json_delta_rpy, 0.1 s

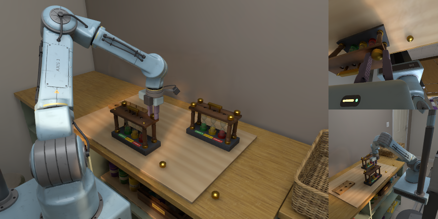R 470 59 166, 0 1 -100, -12 -99 -1, 26. Base. Camera -135 -514 614, 67 59 -45, 65 -76 -1

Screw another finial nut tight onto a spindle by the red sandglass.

{"arm": {"position": {"x": -0.5, "y": 0.5, "z": -0.2}, "rotation": {"roll": 0.1, "pitch": 0.0, "yaw": -2.0}, "grip": 0.00}}
